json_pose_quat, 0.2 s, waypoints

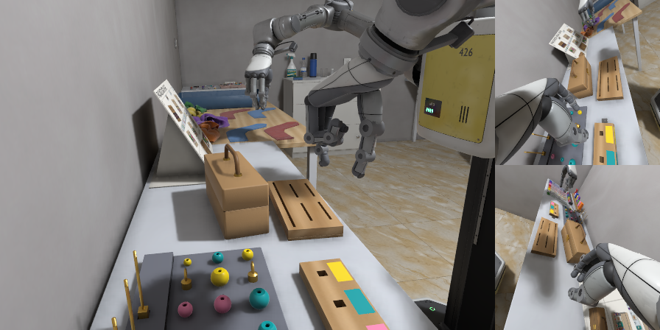R 504 -311 202, 1 0 -100, 50 87 1, 20, tips 16 33 134, 26 69 135, 7 69 135, -11 43 71. L 504 287 204, 1 0 -100, -50 86 0, 27, tips 14 -21 135, 16 -80 136, 7 -47 80, -11 -43 71. Base. Camera 698 730 354, -13 -94 -31, -99 15 -3
{"right": {"position": [0.504, -0.311, 0.202], "rotation": [0.002, 0.258, 0.966, 0.003], "gripper": 0.020, "thumb": [0.016, 0.033, 0.134], "index": [0.026, 0.069, 0.135], "middle": [0.007, 0.069, 0.135], "ring": [-0.011, 0.043, 0.071]}, "left": {"position": [0.504, 0.287, 0.204], "rotation": [0.003, -0.260, 0.966, 0.001], "gripper": 0.027, "thumb": [0.014, -0.021, 0.135], "index": [0.016, -0.080, 0.136], "middle": [0.007, -0.047, 0.080], "ring": [-0.011, -0.043, 0.071]}, "base": [0.000, 0.000, 0.000]}

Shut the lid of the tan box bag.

{"done": true}
